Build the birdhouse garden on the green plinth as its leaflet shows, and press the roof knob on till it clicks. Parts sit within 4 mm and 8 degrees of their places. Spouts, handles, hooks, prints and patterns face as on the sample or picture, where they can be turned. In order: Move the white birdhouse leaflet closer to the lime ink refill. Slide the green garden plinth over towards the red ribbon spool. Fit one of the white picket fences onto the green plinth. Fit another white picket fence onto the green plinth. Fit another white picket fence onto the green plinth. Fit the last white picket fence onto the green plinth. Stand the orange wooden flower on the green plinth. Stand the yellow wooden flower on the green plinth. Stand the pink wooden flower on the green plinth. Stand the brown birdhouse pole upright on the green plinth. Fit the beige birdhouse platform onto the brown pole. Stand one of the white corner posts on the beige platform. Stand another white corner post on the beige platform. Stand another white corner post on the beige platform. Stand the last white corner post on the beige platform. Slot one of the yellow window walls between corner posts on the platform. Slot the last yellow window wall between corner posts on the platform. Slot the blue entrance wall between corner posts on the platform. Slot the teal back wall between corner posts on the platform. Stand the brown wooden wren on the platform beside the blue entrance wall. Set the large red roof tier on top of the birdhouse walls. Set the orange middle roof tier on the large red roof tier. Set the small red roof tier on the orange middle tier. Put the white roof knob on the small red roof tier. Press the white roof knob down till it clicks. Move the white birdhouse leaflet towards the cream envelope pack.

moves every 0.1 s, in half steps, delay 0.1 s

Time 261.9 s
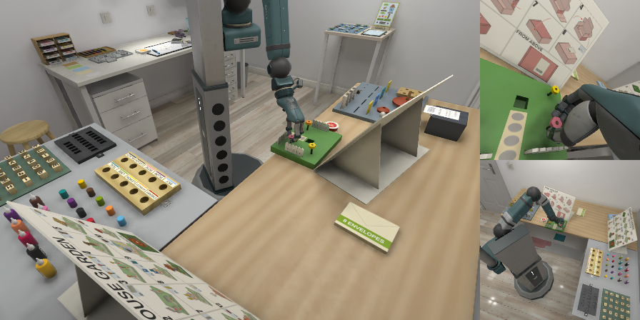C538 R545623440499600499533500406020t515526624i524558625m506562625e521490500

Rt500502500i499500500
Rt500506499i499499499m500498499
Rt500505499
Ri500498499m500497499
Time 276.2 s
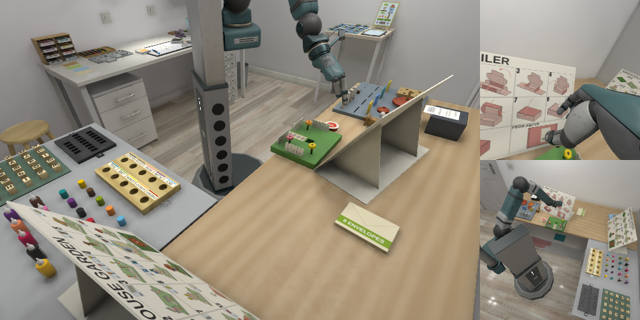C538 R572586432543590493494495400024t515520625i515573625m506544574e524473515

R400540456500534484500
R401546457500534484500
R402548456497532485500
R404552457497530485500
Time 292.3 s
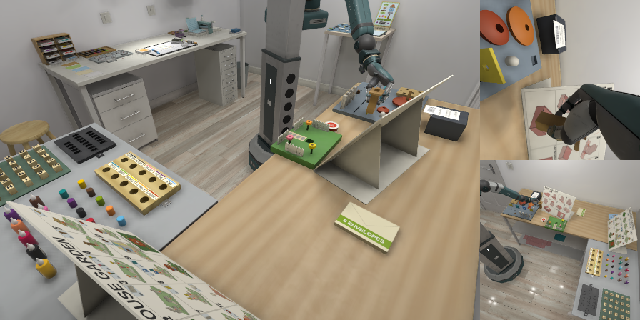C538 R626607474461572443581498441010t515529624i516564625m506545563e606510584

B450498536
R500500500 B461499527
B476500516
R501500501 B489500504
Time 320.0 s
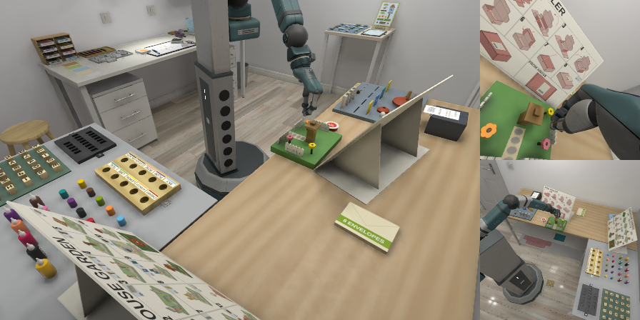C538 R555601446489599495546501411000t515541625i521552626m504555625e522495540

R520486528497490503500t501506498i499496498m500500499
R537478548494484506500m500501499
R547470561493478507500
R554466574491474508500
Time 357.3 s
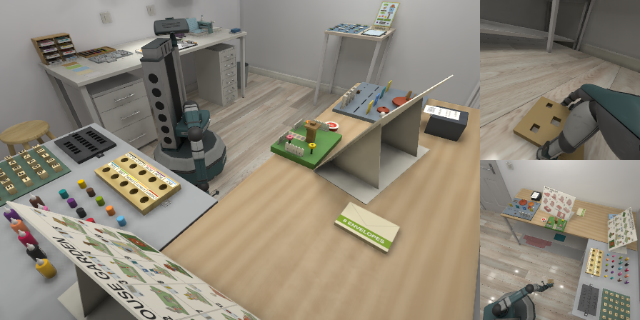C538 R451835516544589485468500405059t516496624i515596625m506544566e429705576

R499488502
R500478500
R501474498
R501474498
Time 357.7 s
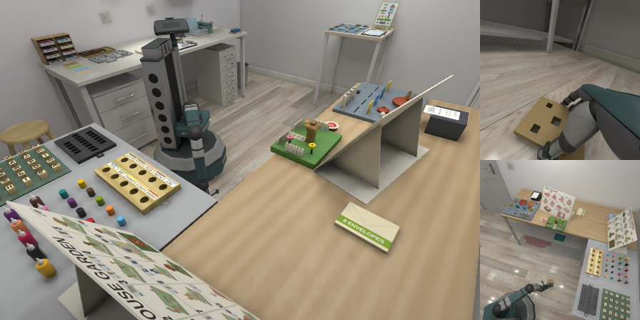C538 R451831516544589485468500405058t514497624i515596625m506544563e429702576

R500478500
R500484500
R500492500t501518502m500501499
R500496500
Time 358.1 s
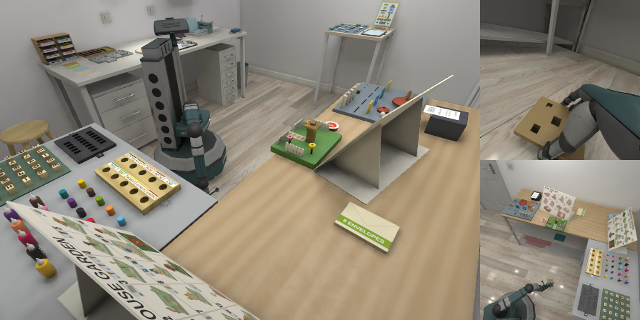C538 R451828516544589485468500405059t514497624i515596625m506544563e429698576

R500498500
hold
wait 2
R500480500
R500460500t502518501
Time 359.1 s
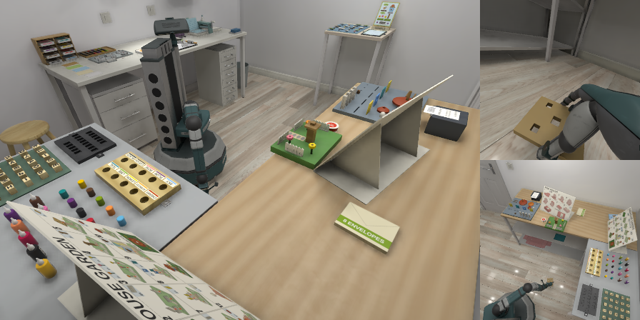C538 R451812516544589485468500405059t515497624i515596625m506545562e428683578

R502416501
R502416501
R502416501
R500414500
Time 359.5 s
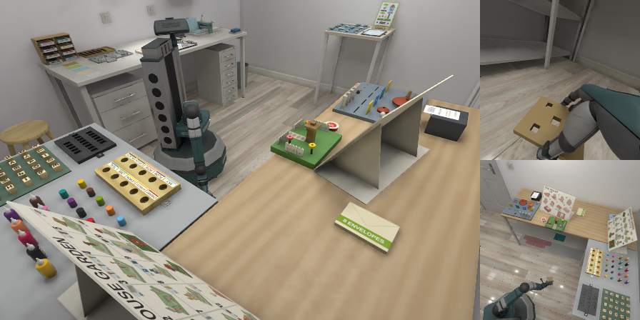C538 R451794517544589485468500405059t515497624i515596625m506545562e427667584

R502414501
R502416501
R502422501
R500430500
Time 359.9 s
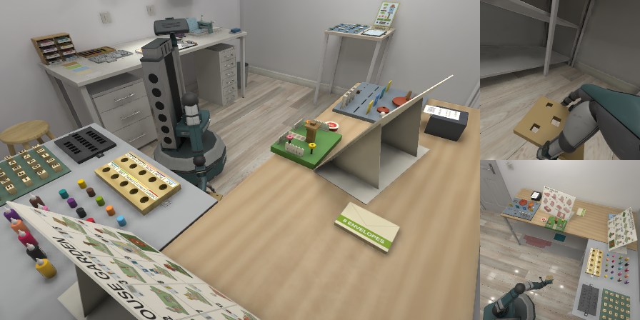C538 R451777517544589485468500405059t515497624i515596625m506545562e425653592

R501448498
R501466498
R502482501
R502490501
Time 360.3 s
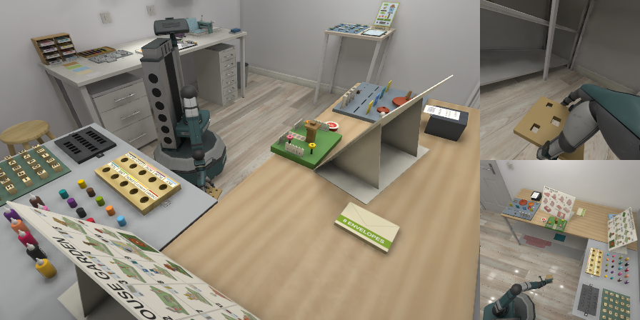C538 R451768517544589485468500405059t515497624i515596625m506545562e424647596

hold
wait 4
R500498500
R500492500
R500486500e499488502
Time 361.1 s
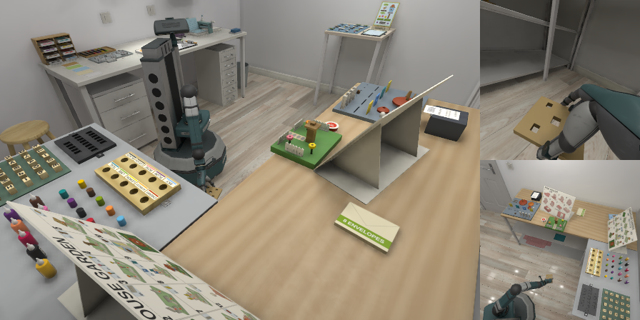C538 R451768517544589485468500405059t515497624i515596625m506545562e424647597

R500480500e501480498
R500474500e501472498
R500468500e501468498
R500462500e500462500
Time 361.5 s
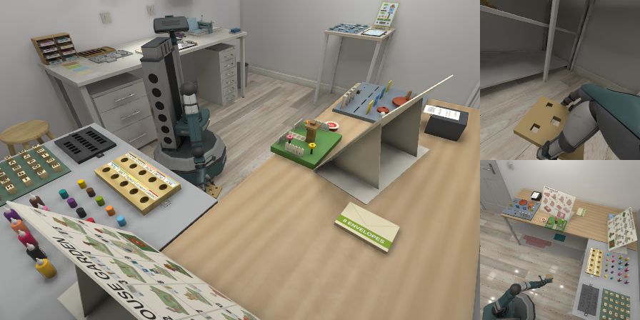C538 R451763516544589485468500405059t515497624i515596625m506545562e424641597

R500456500e499456502
R500450500e499452504
R500446500e498450506
R500450500e499454504
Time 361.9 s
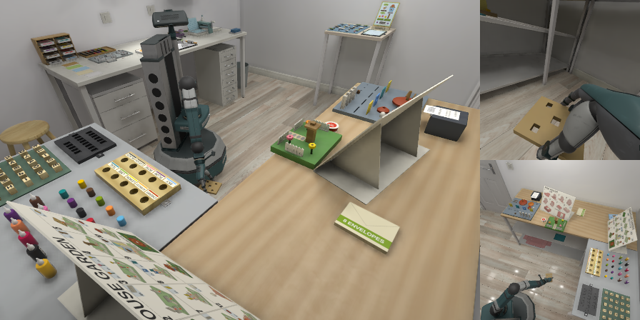C538 R451753516544589485468500405059t515497624i515596625m506545562e424631597

R500458500e500458500
R500460500e501458498
R500456500e500456500
R500454500e499456502
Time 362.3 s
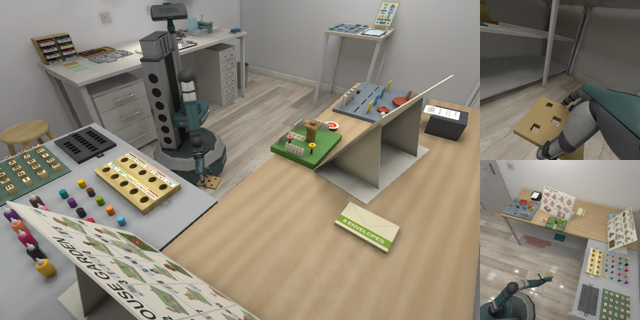C538 R451744517544589485468500405059t515497624i515596625m506545562e424622597

R500458500e500458500
R500458500e500458500
R500458500e500458500
R500460500e500460500
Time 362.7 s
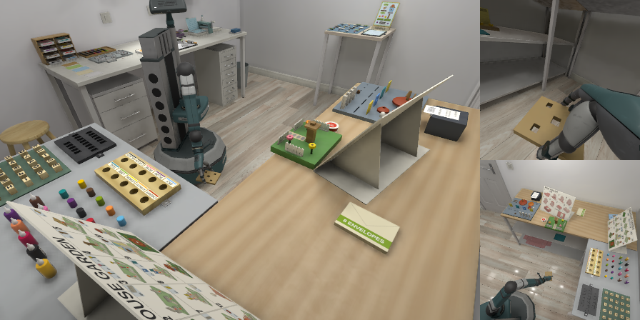C538 R451734516544589485468500405059t515497624i515596625m506545562e424613598

R500460500e500460500
R500460500e500460500
R500460500e500460500
R500460500e500460500
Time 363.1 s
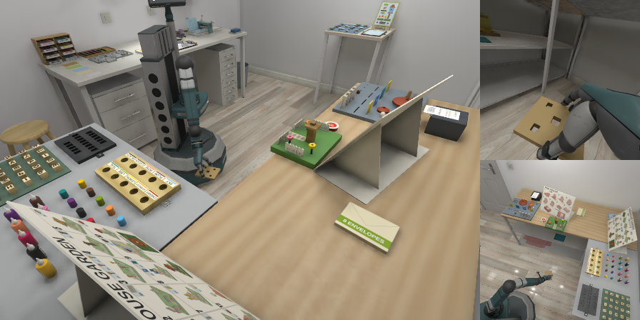C538 R451726517544589485468500405059t515497624i515596625m506545562e424605597

R500458500e500458500
R500454500e500456500
R500456500e500456500
R500454500e499456502
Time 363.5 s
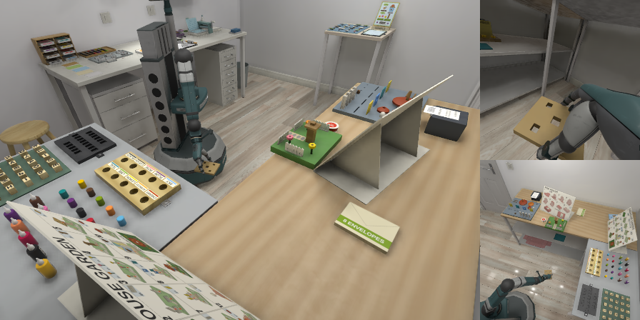C538 R451717516544589485468500405059t515497624i515596625m506545562e424595598

R500460500e500460500
R500462500e501460498
R500458500e500458500
R500456500e500458500
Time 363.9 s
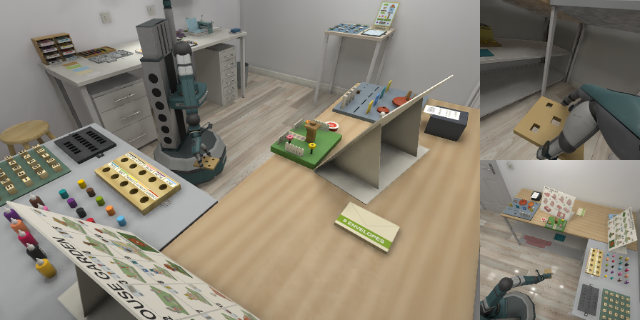C538 R451708516544589485468500405059t515497624i515596625m506545562e424587597

R499456502e499456502
R500458500e500458500
R500456500e500458500
R500460500e501460498
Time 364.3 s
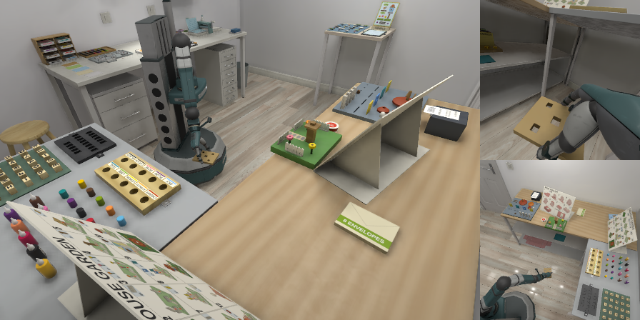C538 R451699517544589485468500405059t515497624i515596625m506545562e424578598

R500460500e501458498
R500456500e500456500
R500456500e500456500
R500456500e500456500
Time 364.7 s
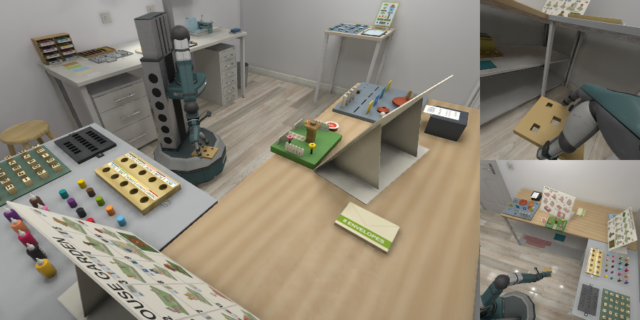C538 R451690516544589485468500405059t515497624i515596625m506545562e424569597

R500454500e499454502
R500454500e499456502
R500456500e500458500
R500458500e500458500
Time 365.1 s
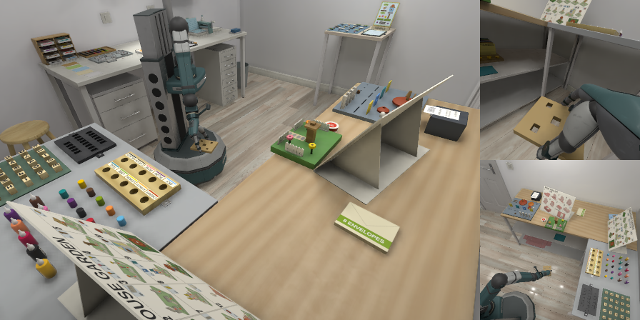C538 R451681516544589485468500405059t515497624i515596625m506545562e424559598

R500458500e500458500
R500460500e501460498
R500464500e501462496
R500472500e502468494
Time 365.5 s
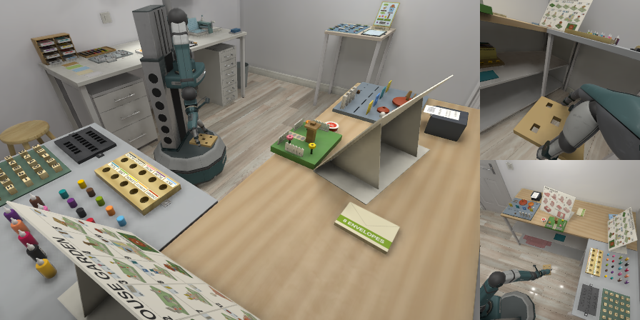C538 R451672516544589485468500405059t515497624i515596625m506545562e424551597

R500478500e501476496
R499484502e501484498
hold
R500496500
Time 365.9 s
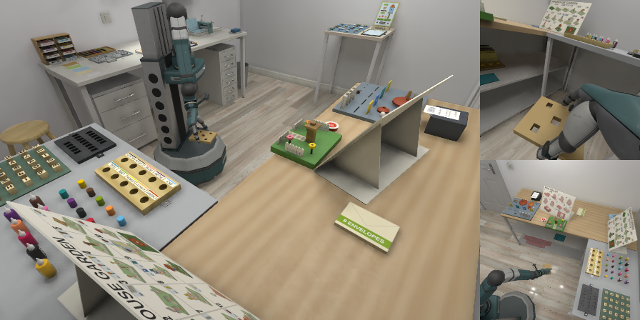C538 R451668517544589485468500405059t515497624i515596625m506545562e424547596

hold
hold
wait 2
R500496500
R500490500e500492500
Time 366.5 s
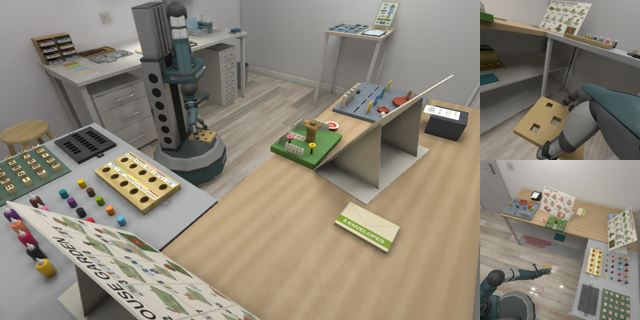C538 R451668516544589485468500405059t515497624i515596625m506545562e424547597

R499482502e500482500
R500474500e501474498
R500468500e501468498
R500460500e500460500
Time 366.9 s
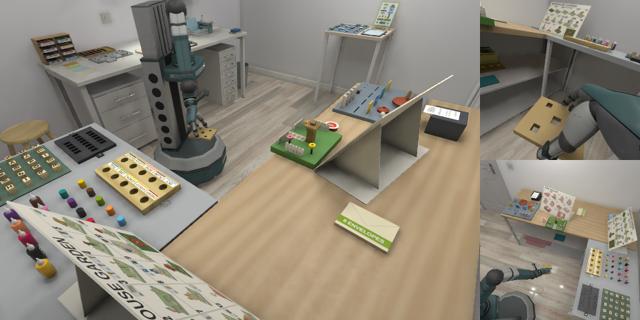C538 R451663516544589485468500405059t515497624i515596625m506545562e424542597

R499452502e499454504
R500444500e498450508
R500450500e498454506
R500456500e499458502
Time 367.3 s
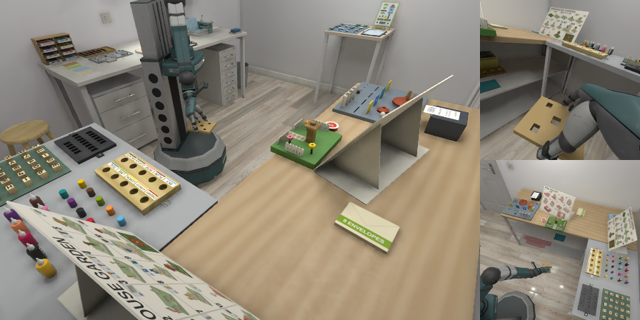C538 R451652517544589485468500405059t515497624i515596625m506545562e424532598

R500458500e500458500
R500458500e500458500
R500460500e501460498
R500458500e500458500
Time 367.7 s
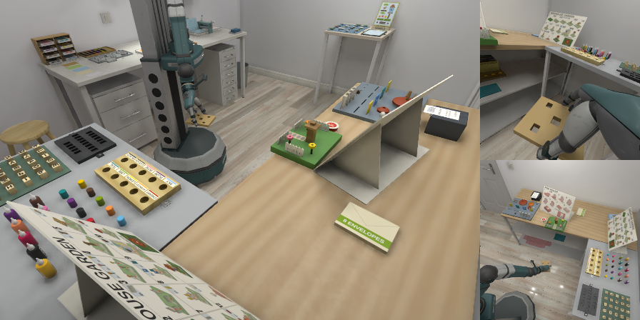C538 R451644517544589485468500405059t515497624i515596625m506545562e424523598

R500458500e500458500
R500456500e500458500
R500458500e500458500
R500458500e500458500
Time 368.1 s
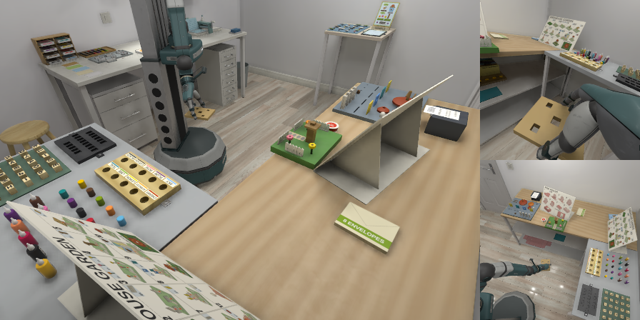C538 R451634516544589485468500405059t515497624i515596625m506545562e424514598

R500458500e500458500
R500458500e500458500
R500458500e500460500
R500460500e500460500
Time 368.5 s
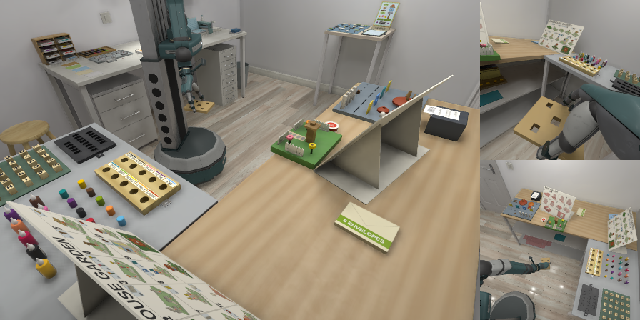C538 R451626516544589485468500405059t515497624i515596625m506545562e424505597

R500458500e500458500
R500456500e500456500
R500456500e500456500
R500458500e500458500
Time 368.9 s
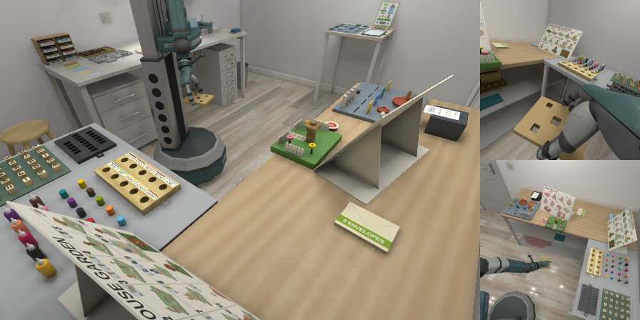C538 R451617516544589485468500405059t515497624i515596625m506545562e424496597

R500458500e500458500
R500456500e500458500
R500456500e500458500
R499456502e500458500
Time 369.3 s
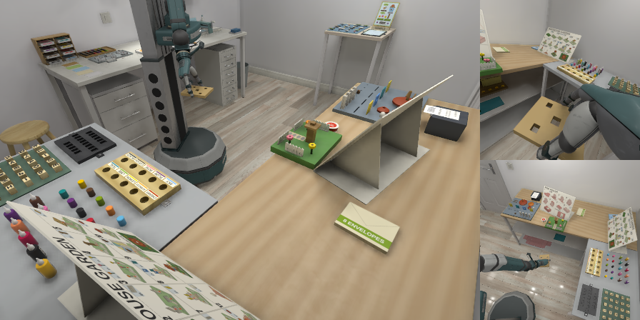C538 R451608516544589485468500405059t515497624i515596625m506545562e424487597

R500458500e500458500
R500458500e500458500
R500462500e501460498
R500466500e502464494
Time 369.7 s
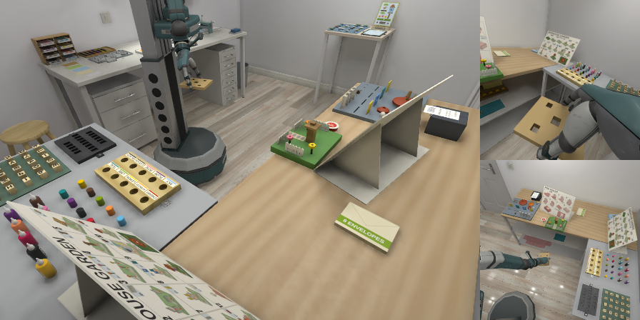C538 R451599516544589485468500405059t515497624i515596625m506545562e424479597

R500476500e502472494
R500486500e501484496
R499494502
hold
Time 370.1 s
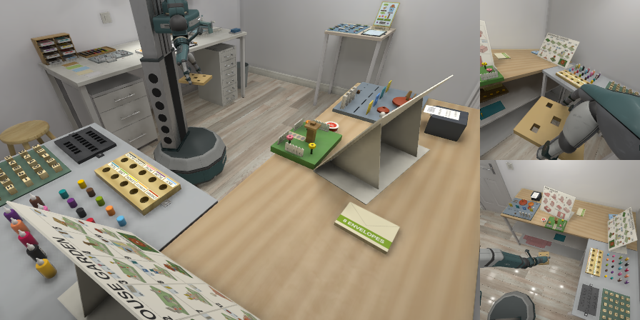C538 R451596516544589485468500405059t515497624i515596625m506545562e424475596

hold
hold
hold
B501500500
R500498500 B506500500
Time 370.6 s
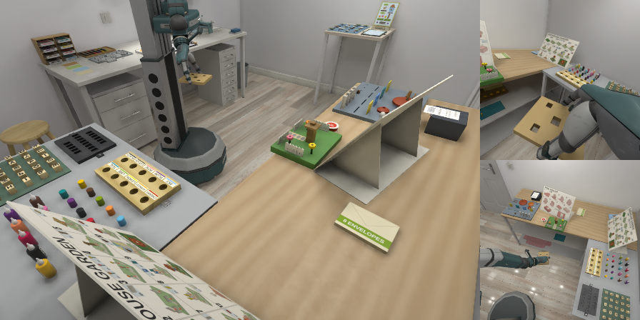C538 R451596517544589485468500405059t515497624i515596625m506545562e424475597

B513500500
B520500500
B526500500
B532500500
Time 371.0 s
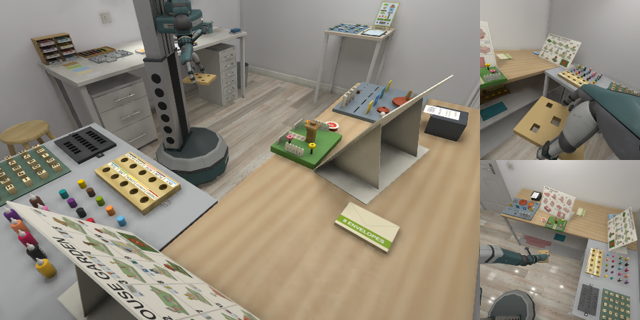C538 R458596515544589485468500405059t515497624i515596625m506545562e432475595

B538500500
B544500500
B549500500
B554500500
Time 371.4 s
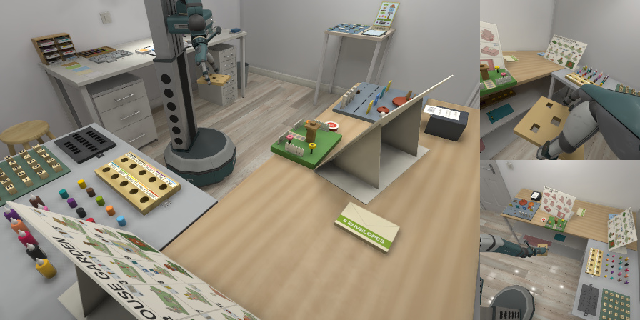C538 R476595512544589485468500405059t515497624i515596625m506545562e449475592

B559500500
B563500500
B566500500
B569500500
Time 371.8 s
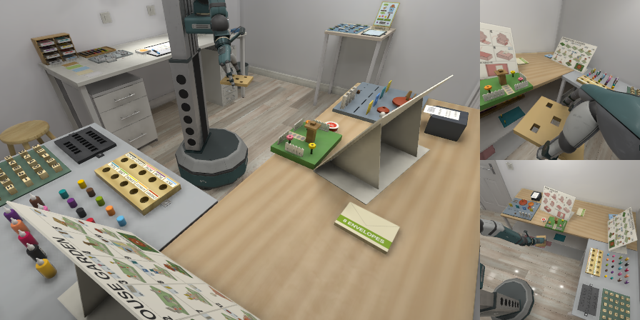C538 R502596508544589485468500405059t515497624i515596625m506545562e475475588

B571500500
B573500500
B574500500
B575500500
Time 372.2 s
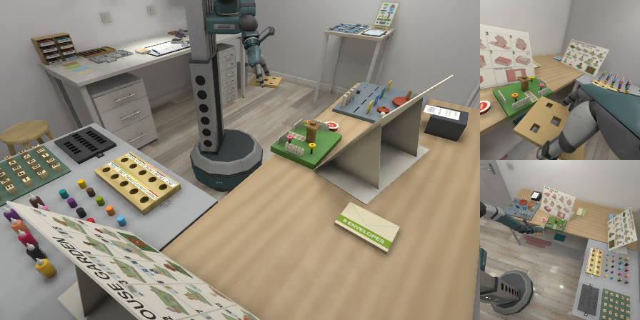C538 R532596503544589485468500405059t515497624i515596625m506545562e506475583

B575500500
B574500500
B573500500
B571500500
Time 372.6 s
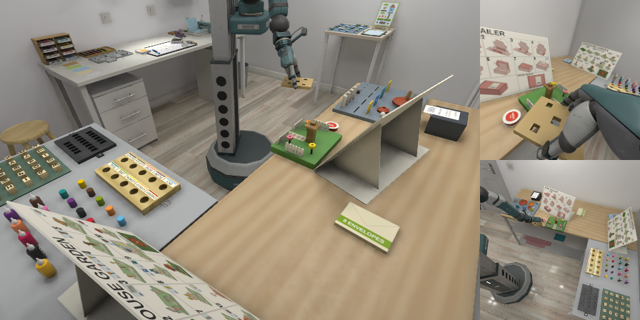C538 R564596498544589485468500405059t515497624i515596625m506545562e537475578

B568500500
Rt500517502i500482502 B565500500
B562500500
B558500499
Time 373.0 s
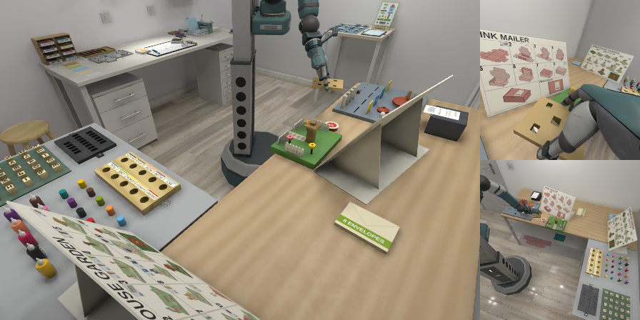C538 R591596494544589485468500405059t515496624i515596626m506545562e564475574

B553500499
B548500500
B542500500
B536500500
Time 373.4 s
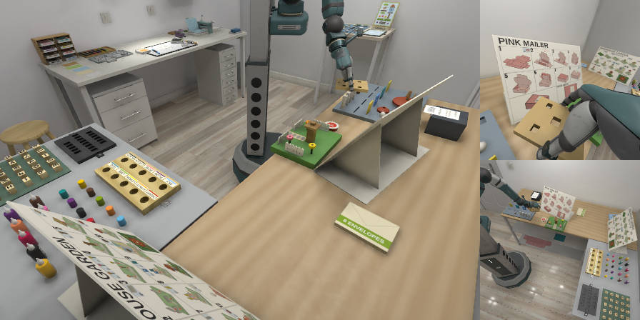C538 R612596490544589485468500405059t515496624i515595626m506545562e585475570

B531500500
B525500500
B518500500
B511500500
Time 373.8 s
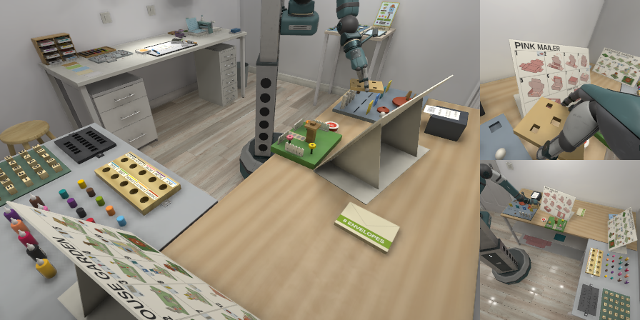C538 R623596488544589485468500405059t515496624i515595626m506545562e596475568

hold
hold
hold
R483496488500504500500
